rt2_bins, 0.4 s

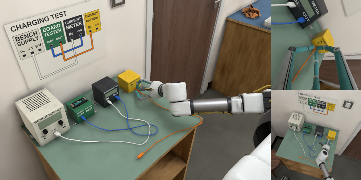R 715 -306 844, 86 -2 -52, 25 -86 44, 7, tips 0 -12 199, 6 4 198, -8 7 200. Camera 13 280 1593, 60 -49 -64, -64 -77 -1

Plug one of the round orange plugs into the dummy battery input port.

0 137 129 128 128 128 128 255 128 128 128 128 128 128 128 128 128
